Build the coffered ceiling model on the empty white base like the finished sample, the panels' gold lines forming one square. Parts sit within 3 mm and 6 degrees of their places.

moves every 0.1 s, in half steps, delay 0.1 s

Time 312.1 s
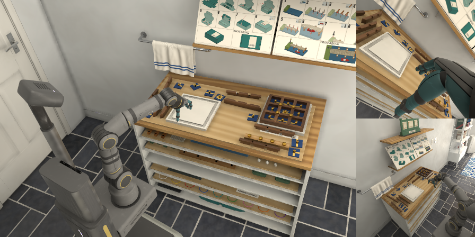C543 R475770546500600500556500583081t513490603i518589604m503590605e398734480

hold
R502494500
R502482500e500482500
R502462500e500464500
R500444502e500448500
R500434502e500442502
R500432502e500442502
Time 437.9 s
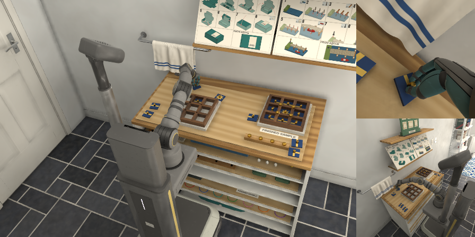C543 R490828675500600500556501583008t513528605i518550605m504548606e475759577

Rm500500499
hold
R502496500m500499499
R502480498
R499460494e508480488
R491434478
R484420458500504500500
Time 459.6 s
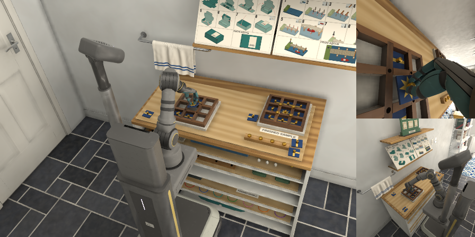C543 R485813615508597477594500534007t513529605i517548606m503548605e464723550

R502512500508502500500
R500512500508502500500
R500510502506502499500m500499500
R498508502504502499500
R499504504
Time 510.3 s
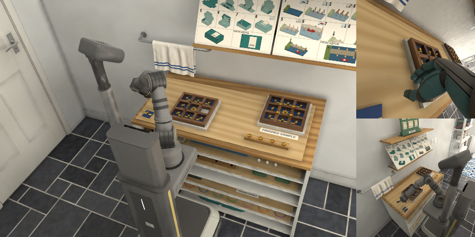C543 R434817619500600499595500530025t513521605i518558606m504558606e448726556

R409508490502458502500
R433514493500470500500
R448520496e488516517
R467518497
R484512500500498502500
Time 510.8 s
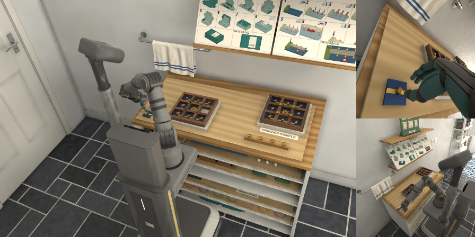C543 R418819618501600499586500551025t513521605i518557606m504558606e443727557

hold
hold
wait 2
R504512499
R504526499t500504500i500496500m500496500
R504538499t500506500i500494500m500494500
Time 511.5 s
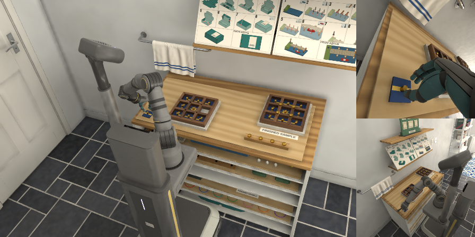C543 R416821618500600500586500551025t513521605i518557606m504558606e442729558

R504540499t500506500i500494500m500494500
R502530500t500506500i500494500m500494500
Rt500505500i500494500m500494500
Rt500506500i500493500m500494500
Rt500500499i500499499m500494499
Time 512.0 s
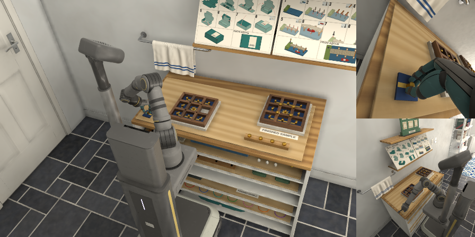C543 R417827618500600500586500551009t513528605i518550606m504550606e441731561

Rt500503499i500496499m500497499
Rt501508498i499494498
Rm500500499
Rt501507498
R502496500m500499499
R504480499
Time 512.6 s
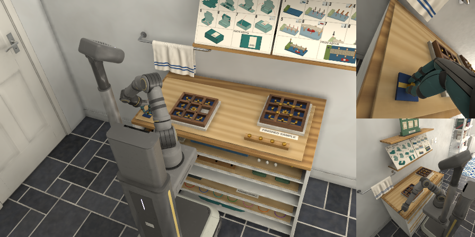C543 R417827618500600500586500551007t513528605i518548606m504547606e441731561

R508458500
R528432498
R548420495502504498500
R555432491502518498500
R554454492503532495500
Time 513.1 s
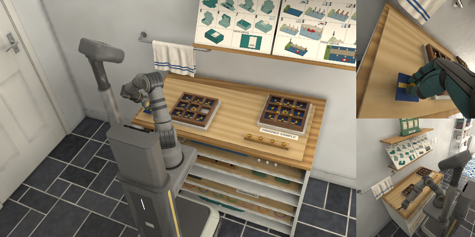C543 R421818617500600500586500550007t513528605i518548606m504547605e444727556

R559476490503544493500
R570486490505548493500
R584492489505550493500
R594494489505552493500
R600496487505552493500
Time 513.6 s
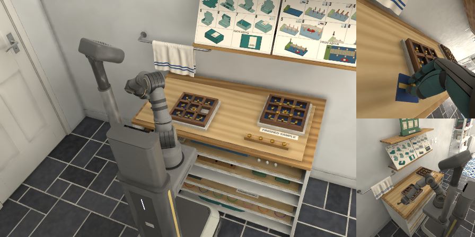C543 R434813616504600502597495524006t513529605i518547606m504548606e446725553

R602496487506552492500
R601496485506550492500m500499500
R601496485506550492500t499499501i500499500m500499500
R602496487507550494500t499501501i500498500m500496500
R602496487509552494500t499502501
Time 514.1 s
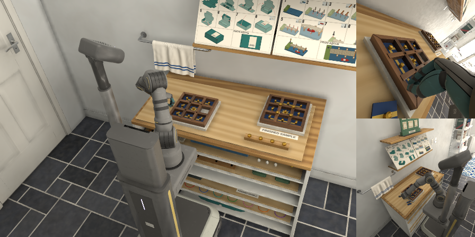C543 R453813613510599504599490489000t513533604i517543605m504545605e449724553

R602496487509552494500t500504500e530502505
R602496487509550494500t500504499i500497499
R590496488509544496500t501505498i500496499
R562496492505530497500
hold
